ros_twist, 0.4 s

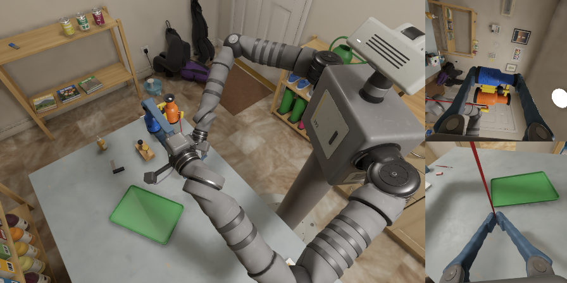R 582 -4 93, 34 72 -61, 91 -42 1, 0. L 658 23 488, 50 -86 0, 0 0 100, 91. Camera 550 498 1003, -8 -59 -80, -99 10 2

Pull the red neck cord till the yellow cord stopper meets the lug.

right_twist: {linear: {x: 0.000, y: 0.000, z: -0.025}, angular: {x: 0.00, y: 0.00, z: 0.00}}
right_gripper: {position: 0.000}
left_twist: {linear: {x: 0.000, y: 0.000, z: 0.000}, angular: {x: 0.00, y: 0.00, z: 0.00}}
left_gripper: {position: 0.082}
